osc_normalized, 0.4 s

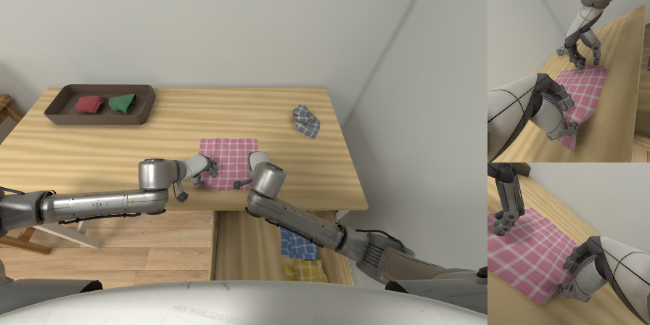R 527 -37 853, 13 1 -99, 99 9 13, 32, tips 15 26 134, 25 74 135, 6 75 135, -11 75 132. L 496 134 863, 11 -9 -99, -74 66 -14, 32, tips 15 -26 134, 25 -75 136, 6 -74 136, -11 -75 131. Base. Head 0 56. Camera 126 1 1518, 56 0 -83, 0 -100 0

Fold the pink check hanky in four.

[-0.085, 0.004, 0.001, 0.012, -0.083, 0.000, 0.38, 0.000, 0.000, 0.000, 0.000, 0.000, 0.000, 0.000, 0.000, 0.000, 0.000, 0.000, 0.000, -0.080, 0.010, -0.011, -0.038, -0.034, 0.064, 0.38, 0.000, 0.000, 0.000, 0.000, 0.000, 0.000, 0.000, 0.000, 0.000, 0.000, 0.000, 0.000, 0.000, 0.000, 0.000, 0.000, 0.000]
